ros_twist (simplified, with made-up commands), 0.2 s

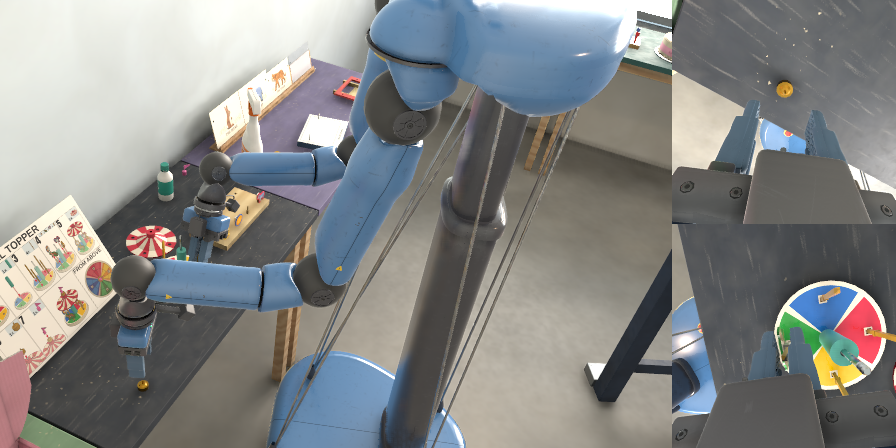R 445 -12 78, 10 39 -91, 95 -31 -3, 13. L 482 291 92, 2 -3 -100, 9 -100 3, 46. Base. Camera 162 1113 1141, -1 -78 -62, -99 -8 12

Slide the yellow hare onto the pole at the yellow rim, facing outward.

right_twist: {linear: {x: -0.003, y: 0.003, z: 0.091}, angular: {x: 0.00, y: 0.00, z: 0.00}}
right_gripper: {position: 0.034}
left_twist: {linear: {x: 0.000, y: 0.000, z: 0.000}, angular: {x: 0.00, y: 0.00, z: 0.00}}
left_gripper: {position: 0.046}
cmd_vel: {linear: {x: 0.000, y: 0.000}, angular: {z: 0.00}}
